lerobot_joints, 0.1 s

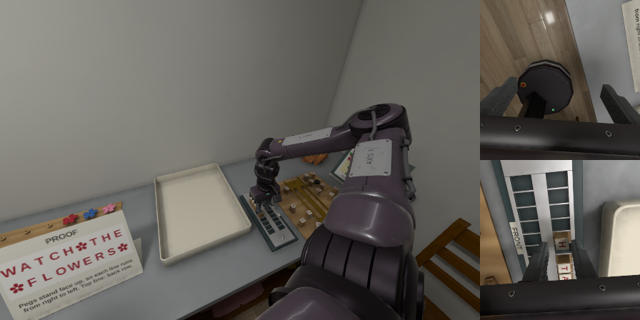R joints -23 105 -7 100 -58 9 130, 370 -506 70, 0 0 -100, 42 91 0, 30. L joints 154 41 -147 113 -67 37 -172, 444 267 292, 0 0 -100, 67 -75 0, 110. Torso joints 738. Base. Camera 113 -68 666, 54 -61 -58, -75 -66 0
{"right_j1.pos": -22.6, "right_j2.pos": 105.1, "right_j3.pos": -6.7, "right_j4.pos": 100.2, "right_j5.pos": -57.7, "right_j6.pos": 8.7, "right_j7.pos": 129.6, "right_grip.pos": 27, "left_j1.pos": 153.6, "left_j2.pos": 41.5, "left_j3.pos": -147.0, "left_j4.pos": 113.1, "left_j5.pos": -67.3, "left_j6.pos": 36.7, "left_j7.pos": -172.3, "left_grip.pos": 100, "t1.pos": 737.7, "forward.pos": 0.0, "left.pos": 0.0, "turn_left.pos": 0.0}

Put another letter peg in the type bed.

{"right_j1.pos": -6.9, "right_j2.pos": 109.6, "right_j3.pos": -24.3, "right_j4.pos": 104.0, "right_j5.pos": -54.7, "right_j6.pos": 11.9, "right_j7.pos": 128.9, "right_grip.pos": 27, "left_j1.pos": 153.5, "left_j2.pos": 41.5, "left_j3.pos": -146.9, "left_j4.pos": 113.2, "left_j5.pos": -67.2, "left_j6.pos": 36.6, "left_j7.pos": -172.2, "left_grip.pos": 100, "t1.pos": 738.0, "forward.pos": 0.0, "left.pos": 0.0, "turn_left.pos": 0.0}
